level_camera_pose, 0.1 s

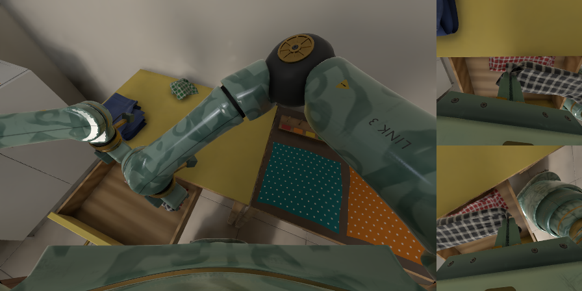R -130 487 124, 0 100 1, 81 0 -59, 3. L -289 485 238, 0 100 0, 81 0 -58, 3. Base. Head 0 58. Camera 1304, 0 85 53, 100 0 0
R468622281500600501581500441003 L428621309500600500581500442003 B500500500 E500500

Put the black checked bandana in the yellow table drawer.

R467622281500600500581500442002 L428621310500600500581501442000 B500500561
